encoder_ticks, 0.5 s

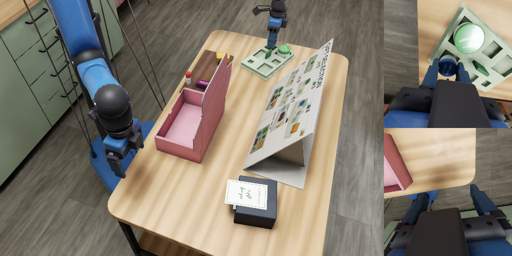R joints 42 2 114 0 -115 -42, 342 -450 166, 0 0 -100, 0 -100 0, 94. L joints 19 28 55 0 -83 -18, 569 381 52, 0 0 -100, 0 -100 0, 39. Torso joints 845. Base. Camera 694 -829 880, -25 58 -77, 93 37 -2
2523,2067,3340,2048,738,1573,94,2260,2371,2676,2047,1099,1838,39,845,0,0,2048

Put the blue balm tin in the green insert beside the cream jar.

2525,2066,3341,2048,738,1572,94,2262,2313,2757,2053,1142,1836,29,845,0,0,2048
